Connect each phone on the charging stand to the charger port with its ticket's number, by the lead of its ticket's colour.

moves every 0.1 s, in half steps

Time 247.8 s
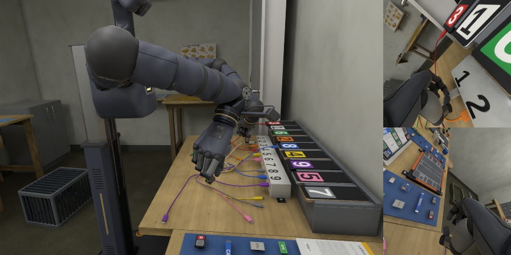C517 R511573381483598509453500412006t517532606i518562608m506544574r490540566l479539559e467499361 L561604524480598502489500401000t516461607i519448609m506455562r490457556l478458551e534515557

L510500499t503486491i503515489r500499499
L513500498t503485490m500500501
L515498498t504482488i504518486r500501501l500500501
L513498498t505479485i505520483
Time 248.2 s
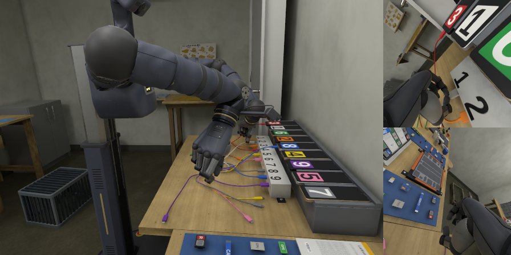C517 R510573381483598509453500412006t517532606i518562608m506544574r490540566l479539559e467499361 L562604525479598502490500401000t515461608i519448609m506455562r490456555l478458550e533515556

Lt506477483i506522481
Lt506475480i506524478
Lt507473477i507526475
L502498501
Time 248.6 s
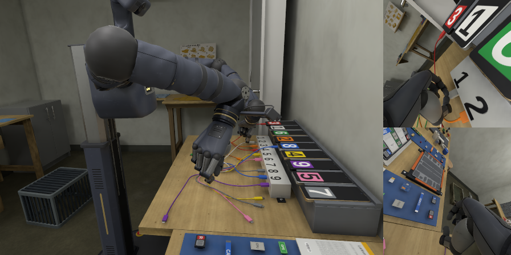C517 R510573381483598509453500412006t517532606i518562608m506544574r490540566l479539559e467499361 L562604525479598502489500401000t515460607i519448609m506455562r490457556l478458551e533515556

L487498502
L475500503
L466500506t506477482i506523480r500499499
L474498505t505481486i505520484m500500499r500499498l500500499
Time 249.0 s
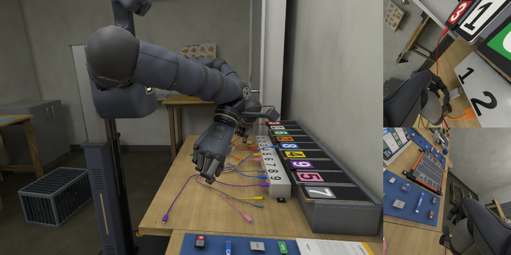C517 R511573381483598509453500412006t517532606i518562608m506544574r490540566l479539559e467499361 L559604525480598502489500401000t515460607i519448609m506455562r490457556l478458551e533514559

Lt504485489i504516487
Lt504486491i504515489r500500499
Lm500500501r500500501
hold
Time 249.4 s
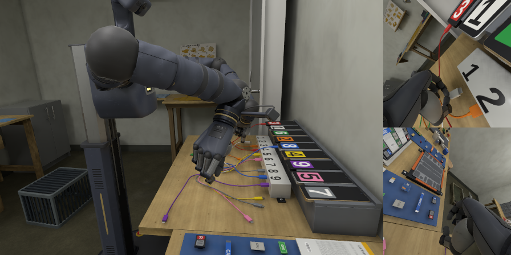C517 R511573381483598509453500412006t517532606i518562608m506544574r490540566l479539559e467499361 L557603525480598502489500401000t516461608i519449609m506455561r490456554l477458550e533514560

hold
Lt504485490l501501501
hold
hold
hold
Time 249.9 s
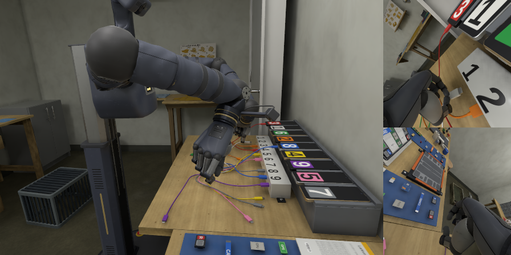C517 R511573381483598509453500412006t517532606i518562608m506544574r490540566l479539559e467499361 L557603525480598502489500401000t516461608i519449609m506455562r490456555l478458550e533514560

hold
hold
hold
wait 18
L503502499502494501500
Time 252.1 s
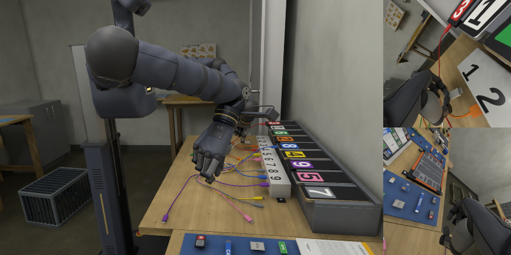C517 R511573381483598509453500412006t517532606i518562608m506544574r490540566l479539559e467499361 L557603525480598502489500401000t516461608i519449609m506455562r490456555l478458550e533514560

L507502500501488503500
L510504499501484503500
L513504498502482504500
L517502499502486504500
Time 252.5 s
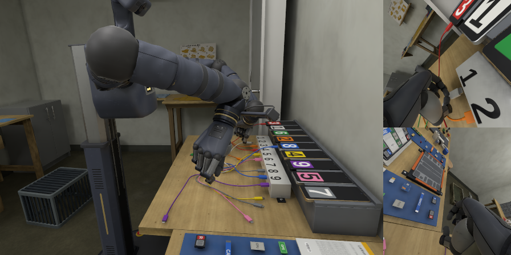C517 R511573381483598509453500412006t517532606i518562608m506544574r490540566l479539559e467499361 L558604525478597501499500400000t516461608i519449609m506455562r490456555l478458550e533517557

L523500497501492503500
L518500497500496500500
L513500498
L512500500
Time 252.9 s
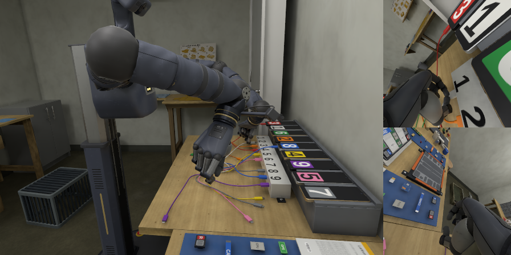C517 R511573381483598509453500412006t517532606i518562608m506544574r490540566l479539559e467499361 L562604524476597500505501400000t516461608i519449609m506455562r490456555l478458550e533518554

L514500499t504483489i504516488
Lt504481487i504518486
Lt505479484i505520483
Lt506476482i506522480
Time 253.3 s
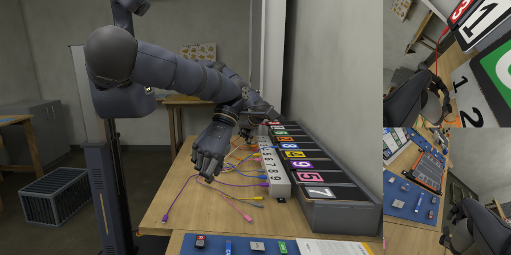C517 R510573381483598509453500412006t517532606i518562608m506544574r490540566l479539559e467499361 L563605525476597500505501400000t515461608i519449609m506455562r490456555l478458550e533519553

Lt506474480i506524478
L512496500t507472477i507526475
L517496499
L520498498
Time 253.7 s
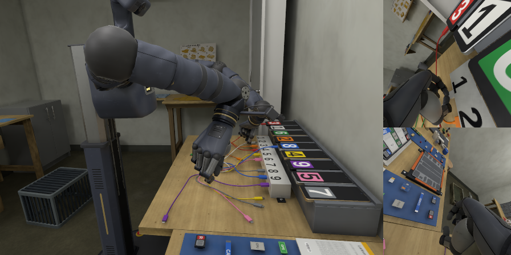C517 R510573381483598509453500412006t517532606i518562608m506544574r490540566l479539559e467499361 L563605524476597500505501400000t515460608i519448610m506455562r490456555l478458550e533519553

L525498497t507473476
L527496498
L527496498
hold
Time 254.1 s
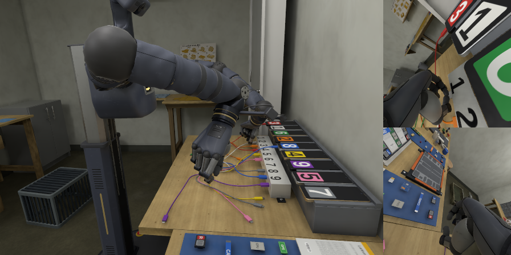C517 R510573381483598509453500412006t517532606i518562608m506544574r490540566l479539559e467499361 L564605524475597500505501400000t515459608i519448610m506455562r490456555l478458550e533519551

hold
hold
L503500502500500500500t507473477
L491500504t506480483i505520482m500501503r500502502l501500501
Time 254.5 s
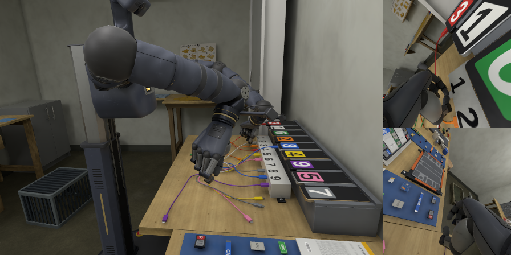C517 R510573381483598509453500412006t517532606i518562608m506544574r490540566l479539559e467499361 L564604524476597500505501400000t515459608i519448610m506455562r490456556l478458551e533519552

L486502503501500503500t503495494i501504493m500503505r500504504l501501503
L487502502t502507498i499491498m500500507r500501506l501502507
L487500502t502509500i499489499m500500509r500501508l500502505
L492496502500502500500t501510501i498489501
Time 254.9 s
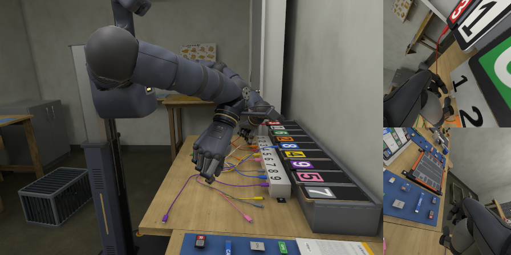C517 R511573381483598509453500412006t517532606i518562608m506544574r490540566l479539559e467499361 L562605524475597500505502400004t517467606i518439607m507456572r490459564l478461557e534519553

L496486500499508497500t500504501i499496501r500501503l500500502
L496474502499516495500r500500501
L487458518497520493500t500499500i500501500r500500501l501500502
L476446537497518493500i500501500e497442559
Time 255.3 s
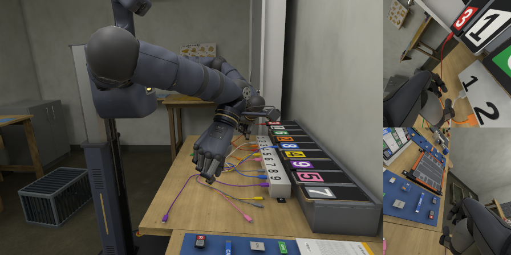C517 R511573381483598509453500412006t517532606i518562608m506544574r490540566l479539559e467499361 L560598527479598502493500400007t517469607i518437608m507456574r490460566l479461559e533513559

L470450559499506495500
L465462577501492498500
L463464592502484501500
L460462602499482502500
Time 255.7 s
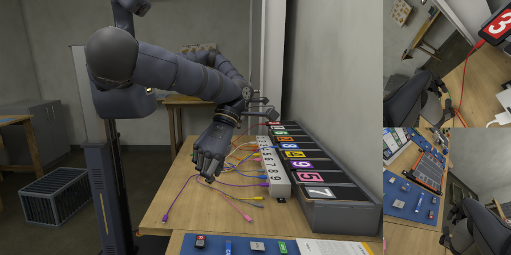C517 R511573381483598509453500412006t517532606i518562608m506544574r490540566l479539559e467499361 L553589545481598501499500400006t518468607i518438608m507456574r490460566l479461559e529503577

L458462605499482502500
L456462604502482501500
L456460604502482501500
L459460604500482500500
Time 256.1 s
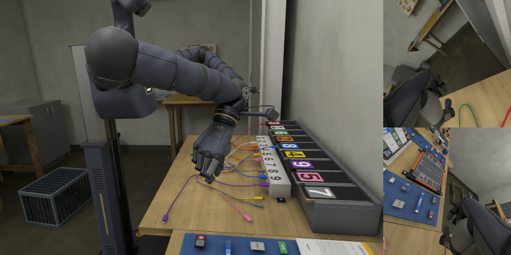C517 R511573381483598509453500412006t517532606i518562608m506544574r490540566l479539559e467499361 L545581565481598498511500401006t518468607i518438608m507456574r490460566l479461559e517498599

L461464596499484502500e426482577
L465468586501486503500
L474476563502488501500
L483484541502492501500
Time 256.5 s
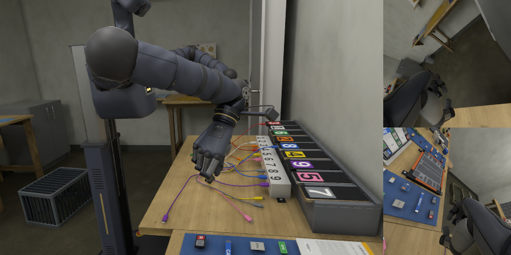C517 R511573381483598509453500412006t517532606i518562608m506544574r490540566l479539559e467499361 L537574584481598495522499403006t518468607i518438608m507456574r490460566l479461559e502496614

L492492521
hold
hold
hold
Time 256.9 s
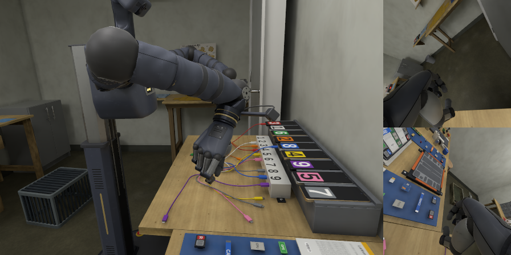C517 R511573381483598509453500412006t517532606i518562608m506544574r490540566l479539559e467499361 L536573586481598496523500403006t518468607i518438608m507456574r490460566l479461559e499496616

hold
B500500507
B500500519
L499500502 B500500534
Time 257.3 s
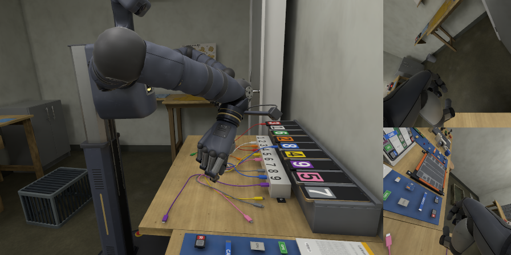C517 R513573383483598508455500411006t517532606i518562608m506544574r490540566l479539559e470499362 L534573588481598495525500403006t518468607i518438608m507456574r490460566l479461559e497496617

R502498504 B500500546
B500500556
L498500503 B500500564
R499500502 B500500570
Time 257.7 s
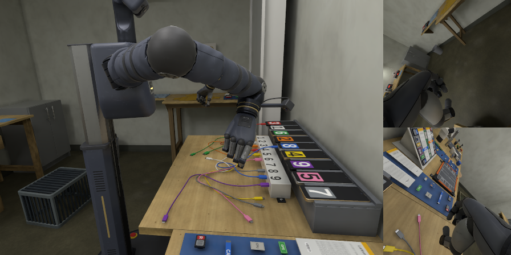C517 R533573402482598505473500404006t517532606i518562608m506544574r490540566l479539559e492499371 L514573607482598492543500410006t518468607i518438608m507456574r490460566l479461559e476496627

B500500573
B500500574
B500500573
R500500500 B500500569
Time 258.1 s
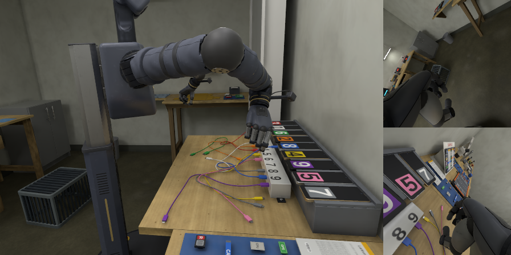C517 R552573428481598500495500400006t517532606i518562608m506544574r490540566l479539559e518499388 L487573624484598488562500422006t518468607i518438608m507456574r490460566l479461559e445496634

B500500562
B500500553
L501500498 B500500542
R499500497 B500500529
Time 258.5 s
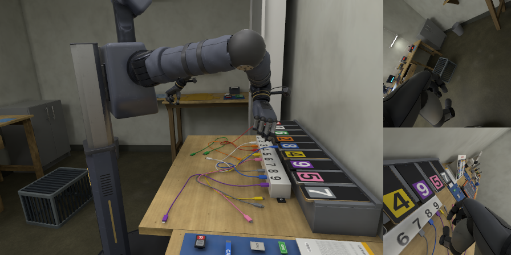C517 R560573448481598497510499401006t517532606i518562608m506544574r490540566l479539559e535499405 L467573631487598485573500432006t518468607i518438608m507456574r490460566l479461559e421496635

B500500516
R500500496 L504498498
hold
hold
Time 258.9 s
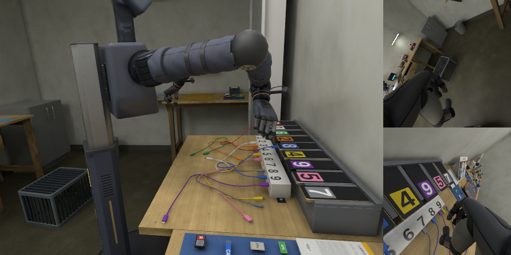C517 R561573449481598497512500401006t517532606i518562608m506544574r490540566l479539559e537499408 L465573632487598485574500433006t518468607i518438608m507456574r490460566l479461559e418496635

hold
hold
R491502511500510500500i500501500
R480506521500520500500
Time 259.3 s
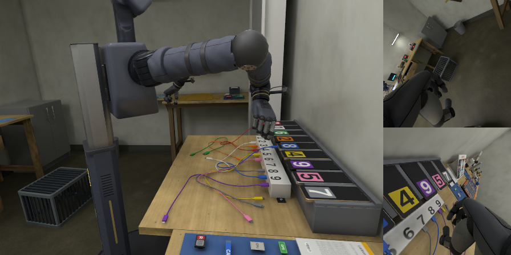C517 R560573451481598498507500400007t517532606i518563608m506544575r490540566l479539559e537499408 L465573632487598485574500433006t518468607i518438608m507456574r490460566l479461559e418496635

R470512535500534500500
R457518549500546500500
R449520558500556500500
R446520563500560500500
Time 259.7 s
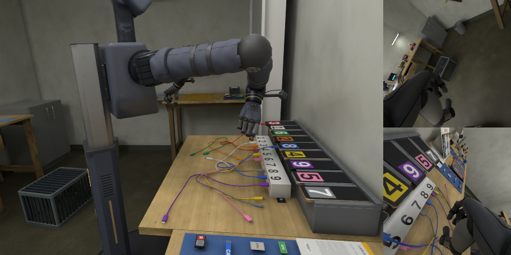C517 R552576460482598504476499403007t517532606i518563608m506544575r490540566l479539559e542501415 L465573632487598485574500433006t518468607i518438608m507456574r490460566l479461559e418496635

R445520565502560501500e517508534
R443520564502562501500
R442520566502562501500
R442522566502562501500
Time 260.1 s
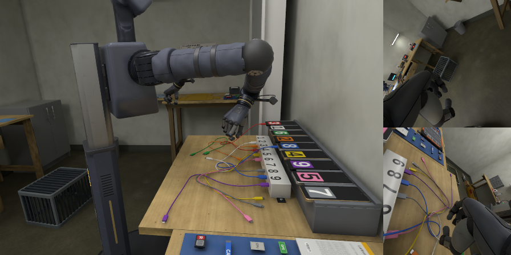C517 R538582477487598512431500427007t517532606i518563608m506544575r490540566l479539559e545503421 L465573632487598485574500433006t518468607i518438608m507456574r490460566l479461559e418496635

R442522566502562501500
R443520564502562501500
R443520564502562501500e501510505
R442520566503562499500
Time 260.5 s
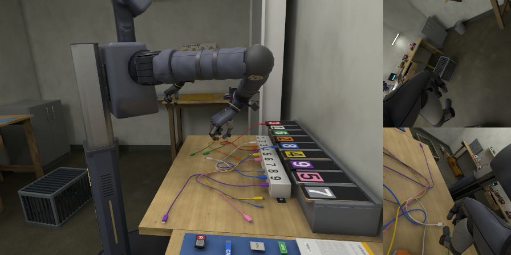C517 R526586491493598517406499466007t517532606i518563608m506544575r490540566l479539559e546507424 L465573632487598485574500433006t518468607i518438608m507456574r490460566l479461559e418496635

R444520567503562499500
R444520567503562499500
R442522566503562499500
R444522567503560499500
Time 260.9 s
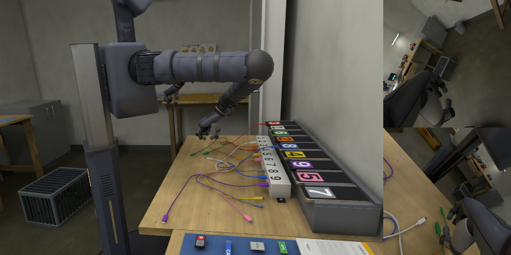C517 R514591506502598518401500512007t517532606i518563608m506544575r490540566l479539559e547510427 L465573632487598485574500433006t518468607i518438608m507456574r490460566l479461559e418496635

R446520563503558499500
R451518559503556499500e512492547
R461518546503548499500
R473520530503542499500e506500529 Le500502500
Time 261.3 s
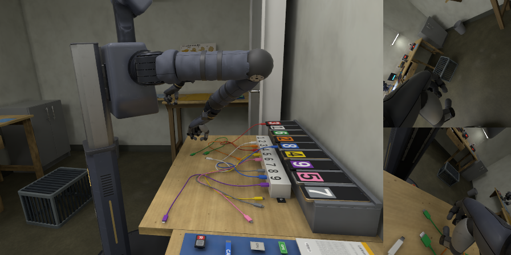C517 R505595518510598515413501549007t517532606i518563608m506544575r490540566l479539559e550509436 L465573632487598485574500433006t518468607i518438608m507456574r490460566l479461559e418496635

R485520517503534499500e500524504
R494516506502524501500e495538485
R499508502502514501500
R500502500
